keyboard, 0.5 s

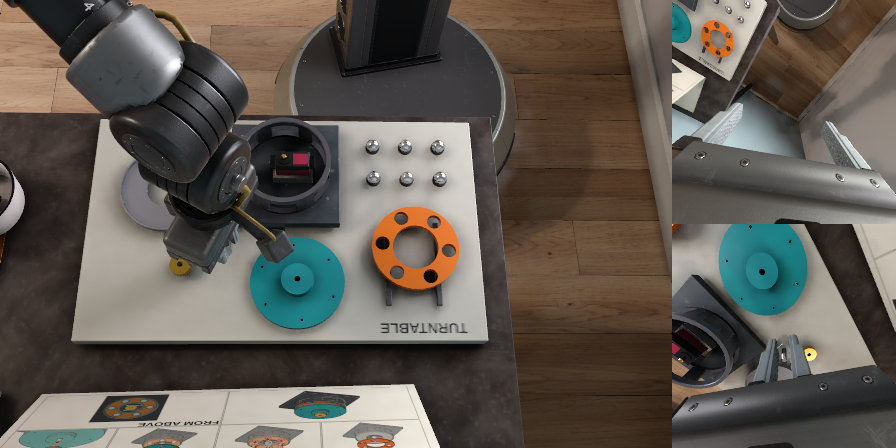R -102 747 269, 0 100 0, -40 -1 -92, 16. L 381 461 304, 0 100 0, 92 0 38, 110. Camera 1564, 3 93 37, 100 -3 0

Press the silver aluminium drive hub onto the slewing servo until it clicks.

R> d42 r39 w68 e4 x16
